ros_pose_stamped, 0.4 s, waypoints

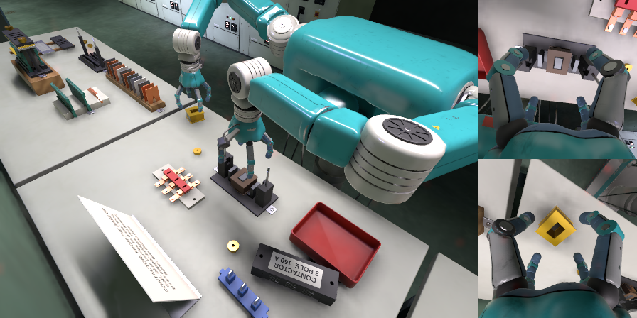R 286 -447 72, -1 0 -100, 16 99 0, 88, tips 0 -51 123, 50 0 123, 0 51 123, -51 0 123. L 359 -66 132, 1 1 -100, 88 -47 0, 107, tips 0 61 123, 60 0 123, 0 -60 123, -60 0 123. Base. Camera 670 288 588, -45 -55 -70, -79 61 3
right_pose: {position: {x: 0.2861, y: -0.4472, z: 0.0717}, orientation: {x: -0.080, y: -0.997, z: 0.001, w: 0.007}}
right_gripper: {position: 0.0885}
right_thumb: {thumb_x: 0.0000, thumb_y: -0.0509, thumb_z: 0.1230}
right_index: {index_x: 0.0502, index_y: 0.0000, index_z: 0.1233}
right_middle: {middle_x: 0.0000, middle_y: 0.0509, middle_z: 0.1232}
right_ring: {ring_x: -0.0512, ring_y: 0.0000, ring_z: 0.1233}
left_pose: {position: {x: 0.3587, y: -0.0660, z: 0.1322}, orientation: {x: -0.857, y: -0.515, z: -0.005, w: 0.003}}
left_gripper: {position: 0.1074}
left_thumb: {thumb_x: 0.0000, thumb_y: 0.0605, thumb_z: 0.1233}
left_index: {index_x: 0.0602, index_y: 0.0000, index_z: 0.1232}
left_middle: {middle_x: 0.0000, middle_y: -0.0603, middle_z: 0.1233}
left_ring: {ring_x: -0.0602, ring_y: 0.0000, ring_z: 0.1230}
base: {forward: 0.0000, left: 0.0000, turn_left: 0.000}

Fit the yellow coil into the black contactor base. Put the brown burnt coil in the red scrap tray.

right_pose: {position: {x: 0.2865, y: -0.4471, z: 0.0717}, orientation: {x: -0.080, y: -0.997, z: 0.001, w: 0.007}}
right_gripper: {position: 0.0886}
right_thumb: {thumb_x: 0.0000, thumb_y: -0.0515, thumb_z: 0.1230}
right_index: {index_x: 0.0507, index_y: 0.0000, index_z: 0.1234}
right_middle: {middle_x: 0.0000, middle_y: 0.0503, middle_z: 0.1233}
right_ring: {ring_x: -0.0509, ring_y: 0.0000, ring_z: 0.1235}
left_pose: {position: {x: 0.3568, y: -0.0696, z: 0.0917}, orientation: {x: -0.857, y: -0.515, z: -0.004, w: 0.002}}
left_gripper: {position: 0.1078}
left_thumb: {thumb_x: 0.0000, thumb_y: 0.0612, thumb_z: 0.1236}
left_index: {index_x: 0.0608, index_y: 0.0000, index_z: 0.1232}
left_middle: {middle_x: 0.0000, middle_y: -0.0609, middle_z: 0.1234}
left_ring: {ring_x: -0.0604, ring_y: 0.0000, ring_z: 0.1229}
